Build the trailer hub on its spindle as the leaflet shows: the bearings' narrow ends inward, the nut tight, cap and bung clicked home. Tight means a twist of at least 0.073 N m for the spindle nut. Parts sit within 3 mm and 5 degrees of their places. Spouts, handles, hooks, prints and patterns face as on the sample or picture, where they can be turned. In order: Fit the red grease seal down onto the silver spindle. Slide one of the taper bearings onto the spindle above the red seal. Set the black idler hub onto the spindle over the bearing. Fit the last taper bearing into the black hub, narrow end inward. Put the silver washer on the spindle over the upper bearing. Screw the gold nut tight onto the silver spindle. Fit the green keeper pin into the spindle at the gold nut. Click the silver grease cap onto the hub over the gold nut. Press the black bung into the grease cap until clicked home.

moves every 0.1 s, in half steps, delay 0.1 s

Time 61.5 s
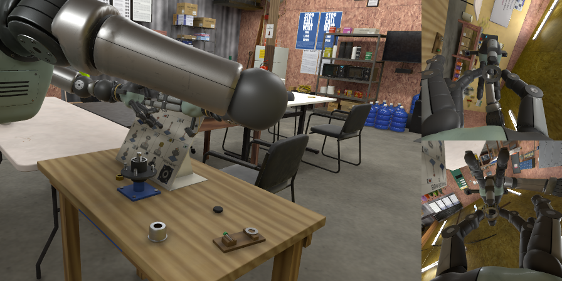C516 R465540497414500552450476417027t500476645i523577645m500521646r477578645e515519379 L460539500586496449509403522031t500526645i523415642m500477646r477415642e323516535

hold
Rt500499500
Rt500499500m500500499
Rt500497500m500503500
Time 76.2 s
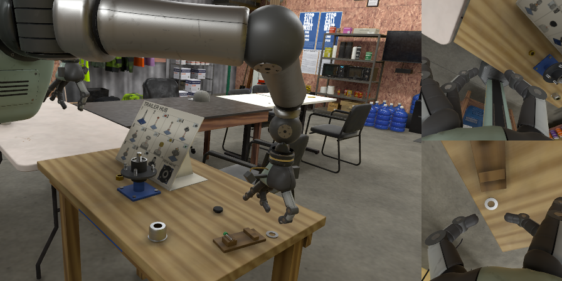C516 R544602440500600500457500590041t500468631i523602630m500527630r477603629e518496379 L379556534500600500596500472047t500533645i523398629m500468647r477398629e309457526

R497506499t500501496r500501499
R499518498r500504496
R499530498m500501500r500504496
R497540499r500504496
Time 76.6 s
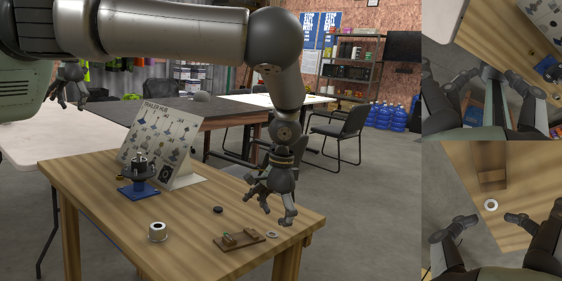C516 R544604440500600500457500590043t500468630i523603629m500529631r477599632e518497380 L379556534500600500596500472047t500533645i523398629m500468647r477398629e309457526

R497538499501502497500t500501500r500502498
R497526499
R497518499
R497514499
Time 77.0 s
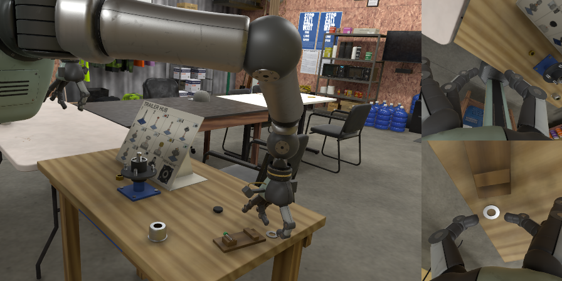C516 R544612440501600500457501590042t500469629i523603629m500529631r477599633e519500382 L379556534500600500596500472047t500533645i523398629m500468647r477398629e309457526

R497510499r500502498
hold
hold
Rr500505496
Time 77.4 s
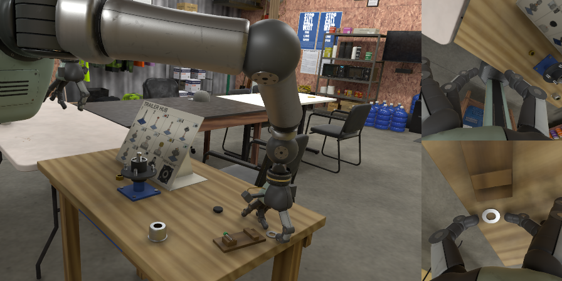C516 R544614440501600500457500590042t500469629i523603629m500529631r477598634e519501383 L379556534500600500596500472047t500533645i523398629m500468647r477398629e309457526

hold
Rr500504496
Rr500504496
R499500498r500503497
Rr500503498
